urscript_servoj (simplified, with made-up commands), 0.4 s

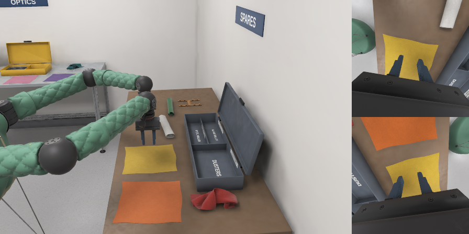R joints 105 21 -96 84 103 -90 -28, 848 27 972, 0 0 -100, -100 0 0, 38. L joints 101 47 -91 95 98 -96 -41, 828 263 973, 0 0 -100, 100 0 0, 38. Torso joints 499. Base. Camera 928 -1254 1686, 4 91 -42, 100 -5 -2
right: servoj([1.8280, 0.3668, -1.6792, 1.4692, 1.8017, -1.5731, -0.4850])
right: rq_move(167)
left: servoj([1.7692, 0.8130, -1.5841, 1.6572, 1.7109, -1.6812, -0.7197])
left: rq_move(167)
set_torso([0.499])
set_base([0.000, 0.000, 0.0000])

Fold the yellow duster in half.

right: servoj([1.7723, 0.3699, -1.7042, 1.4943, 1.7543, -1.5215, -0.4917])
right: rq_move(178)
left: servoj([1.7050, 0.8243, -1.6017, 1.6764, 1.6636, -1.6220, -0.6928])
left: rq_move(171)
